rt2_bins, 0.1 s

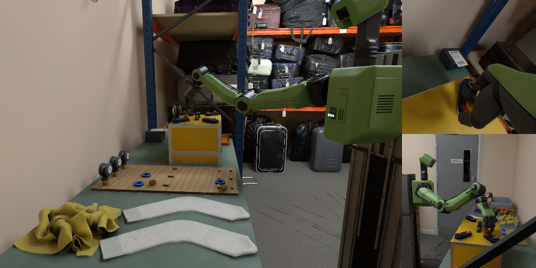R 531 -669 241, 0 -1 -100, 30 -95 1, 17, tips 16 27 125, 16 72 126, 6 44 74, -10 40 66. Base. Camera 705 723 391, -16 -97 -20, -99 17 0

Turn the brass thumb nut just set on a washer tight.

0 124 126 128 127 130 126 212 128 128 128 128 128 128 128 128 128 128 128 128 128 128 128
